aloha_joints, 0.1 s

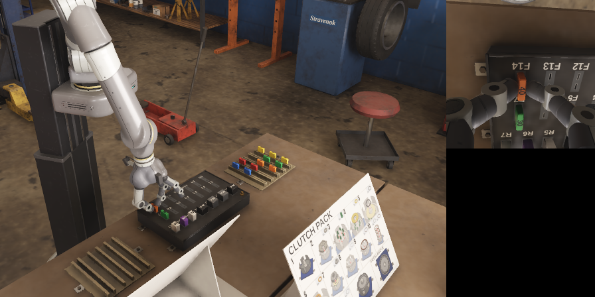R joints 66 45 25 126 -43 21 -79, 374 -250 69, 5 10 -99, 44 89 11, 7, tips 0 -15 175, 30 94 176, 0 16 178, -30 95 177. Torso joints 908. Base. Camera 878 -1318 983, -21 83 -52, 97 26 2
[1.143, 0.778, 0.428, 2.204, -0.755, 0.358, -1.378, 0.05, 0.000, -0.015, 0.175, 0.030, 0.094, 0.176, 0.000, 0.016, 0.178, -0.030, 0.095, 0.177, 0.908, 0.000, 0.000, 0.000]

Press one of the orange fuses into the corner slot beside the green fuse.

[1.159, 0.757, 0.448, 2.214, -0.747, 0.376, -1.391, 0.06, 0.000, -0.016, 0.175, 0.030, 0.097, 0.174, 0.000, 0.015, 0.177, -0.030, 0.098, 0.175, 0.908, 0.000, 0.000, 0.000]
